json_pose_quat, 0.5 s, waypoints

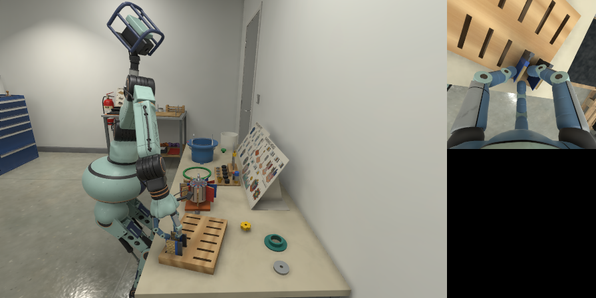R 293 -517 82, 26 -6 -96, -24 -97 0, 23, tips 0 -18 147, 17 10 147, -17 10 146. Base. Camera 407 -1137 612, 7 94 -33, 100 -6 5
{"arm": {"position": [0.293, -0.517, 0.082], "rotation": [0.014, 0.983, -0.123, 0.134], "gripper": 0.023, "thumb": [0.000, -0.018, 0.147], "index": [0.017, 0.010, 0.147], "middle": [-0.017, 0.010, 0.146]}, "base": [0.000, 0.000, 0.000]}

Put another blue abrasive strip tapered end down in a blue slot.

{"arm": {"position": [0.294, -0.517, 0.075], "rotation": [0.015, 0.983, -0.121, 0.134], "gripper": 0.019, "thumb": [0.000, -0.019, 0.146], "index": [0.010, 0.006, 0.146], "middle": [-0.018, 0.010, 0.146]}}
